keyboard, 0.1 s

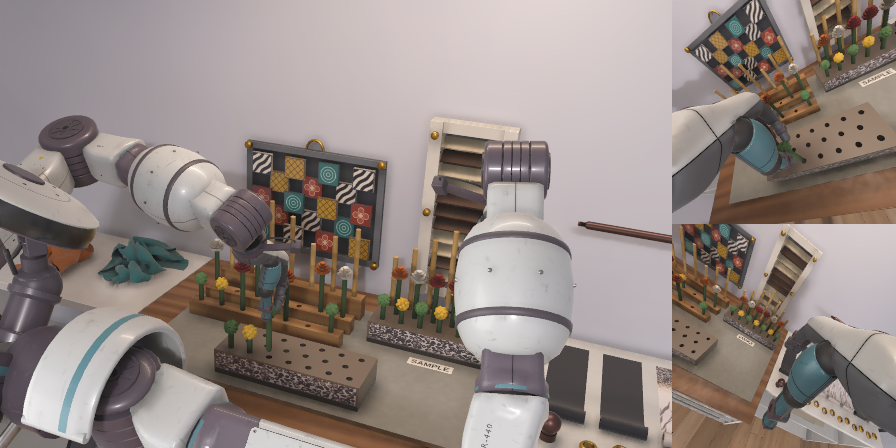R 274 490 995, 0 100 0, 36 0 93, 119, tips 21 -14 152, 30 130 154, 6 130 155. L -97 677 1207, 0 100 -4, -20 -4 -98, 17, tips 21 -40 153, 31 -79 153, 5 -76 150. Base. Camera 860, 2 38 93, 100 -5 0

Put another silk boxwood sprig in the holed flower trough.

L> f3 x15
